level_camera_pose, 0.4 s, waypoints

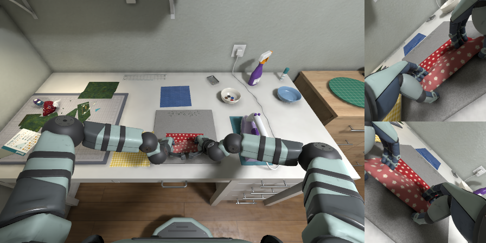R 75 670 357, -19 98 4, -5 -5 100, 46, tips 13 10 104, 18 68 105, 3 68 106, -11 69 102. L -48 669 348, 19 98 6, 5 5 -100, 47, tips 12 -9 105, 18 -68 105, 3 -68 106, -10 -70 103. Base. Head 0 52. Camera 815, 0 79 61, 100 0 0
R519667339481598504495495600046t500500500i500500500m500500500r500500500 L488667337519598506505505400047t500500500i500500500m500500500r500500500 B500500500 E500500

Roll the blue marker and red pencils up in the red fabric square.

R519667340481598504495495600032t500506500i500492500m500491500r500492500 L488667338519598505505505400033t500494500i500508500m500509500r500508500
